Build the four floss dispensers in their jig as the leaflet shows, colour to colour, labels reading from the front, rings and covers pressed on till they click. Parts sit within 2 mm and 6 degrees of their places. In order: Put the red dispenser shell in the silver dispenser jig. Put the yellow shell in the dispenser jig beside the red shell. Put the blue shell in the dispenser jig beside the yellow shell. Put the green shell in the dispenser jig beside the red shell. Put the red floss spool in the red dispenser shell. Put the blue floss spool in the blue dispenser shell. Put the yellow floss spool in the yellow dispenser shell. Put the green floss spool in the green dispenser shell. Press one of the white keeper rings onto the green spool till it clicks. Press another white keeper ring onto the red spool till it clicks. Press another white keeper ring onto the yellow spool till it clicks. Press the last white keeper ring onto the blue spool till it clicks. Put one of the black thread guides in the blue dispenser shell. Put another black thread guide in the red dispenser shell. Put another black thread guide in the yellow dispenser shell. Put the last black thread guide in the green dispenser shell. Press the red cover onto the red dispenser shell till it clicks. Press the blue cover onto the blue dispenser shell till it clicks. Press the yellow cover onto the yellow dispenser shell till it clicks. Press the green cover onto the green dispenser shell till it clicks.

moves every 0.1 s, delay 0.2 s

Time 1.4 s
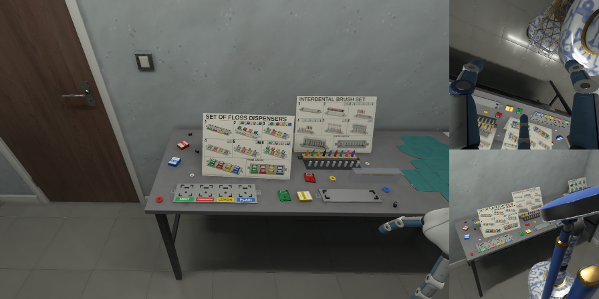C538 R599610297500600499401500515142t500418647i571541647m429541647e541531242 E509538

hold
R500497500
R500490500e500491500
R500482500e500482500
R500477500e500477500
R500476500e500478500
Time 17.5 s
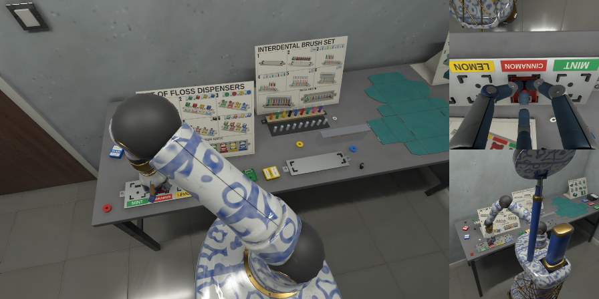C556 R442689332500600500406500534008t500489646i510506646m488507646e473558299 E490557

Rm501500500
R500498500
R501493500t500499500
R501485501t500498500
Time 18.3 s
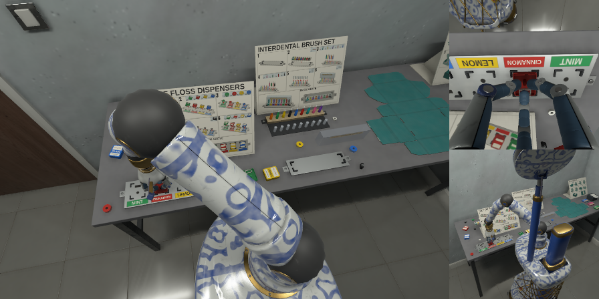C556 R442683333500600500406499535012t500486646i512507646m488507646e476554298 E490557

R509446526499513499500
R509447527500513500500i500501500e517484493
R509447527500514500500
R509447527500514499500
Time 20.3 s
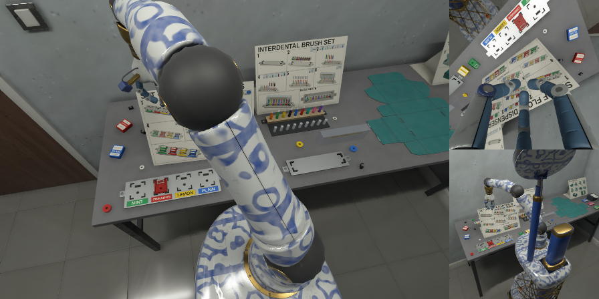C556 R454612369500600500446499584014t500484647i513508646m487507646e494540298 E490557

B525488500
B531485500
B535483500
B539481500
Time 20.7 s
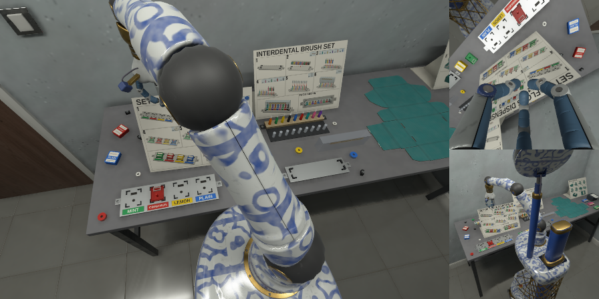C556 R454612369500600501446499584014t500484647i513508646m487507646e494540297 E490557

B541480500
B542479500
B542479500
B539481499
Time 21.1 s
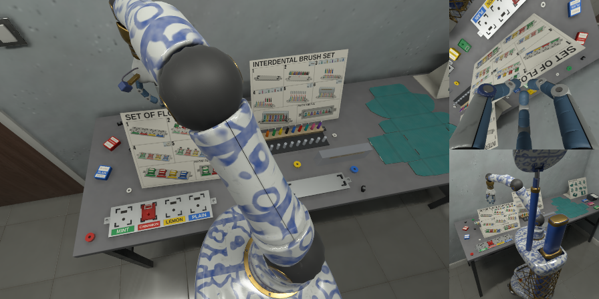C556 R454612369500600500446499584014t500484647i513508646m487507646e494540296 E490557

B536483499
B531485500
B524488500
B517492500
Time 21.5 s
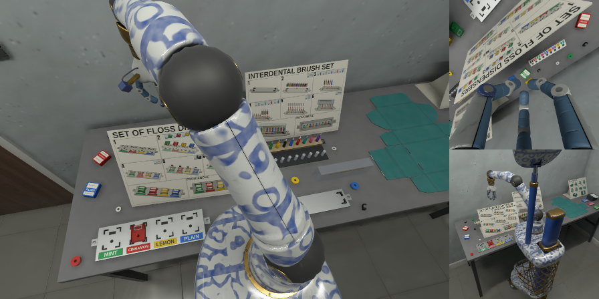C556 R454612369500600500446500584014t500484647i513508646m487507646e494540296 E490557

B510495500
hold
hold
hold
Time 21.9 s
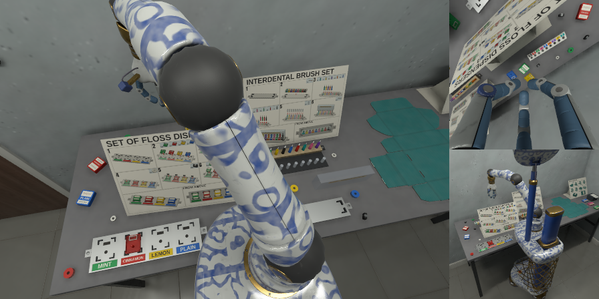C556 R454612369500600500446500584014t500484647i513508646m487507646e494540298 E490557

hold
hold
hold
hold
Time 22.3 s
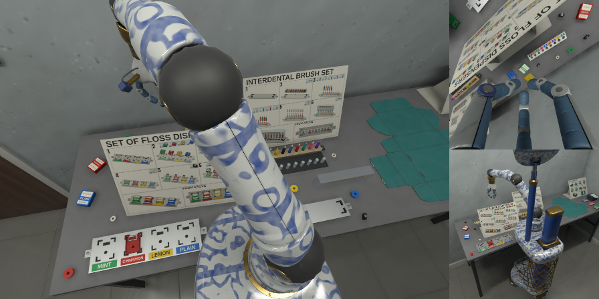C556 R454612369500600500446500584014t500484647i513508646m487507646e494540298 E490557

hold
R501503502500496500500
R502508505500492500500
R503514508500486500500
R503520511500481500500
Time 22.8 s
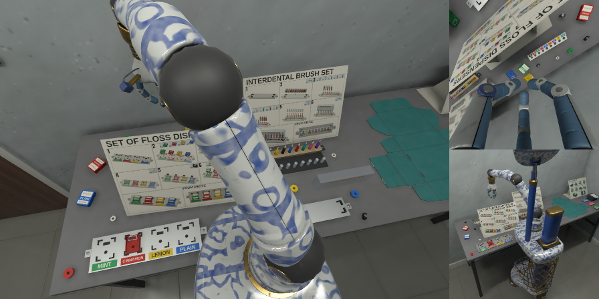C556 R454613369500600500443500582014t500484647i513508646m487507646e494540299 E490557

R505526515500475499500
R506530518500471500500
R506532519500469500500
R507533519501468500500
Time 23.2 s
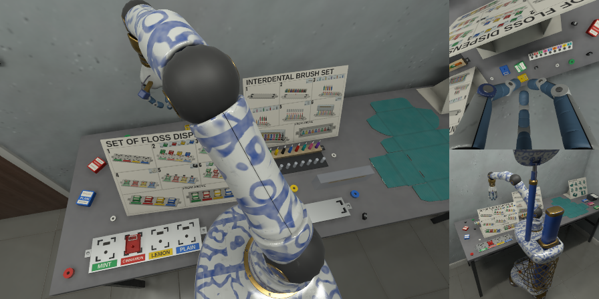C556 R456623374500600500420501560014t500484647i513508646m487507646e494543303 E490557

R506533518501469500500
R507533518500469500500
R507534519500469500500
R507535518501469500500
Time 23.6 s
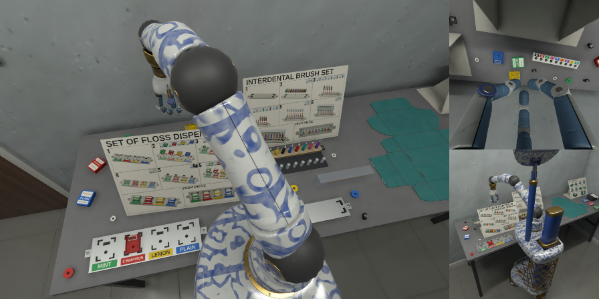C556 R458637382500600500402501518014t500484647i513508646m487507646e494549312 E490557

R506535518501469501500
R506535518501470500500
R506536518501470500500
R506536517501470500500e501524519
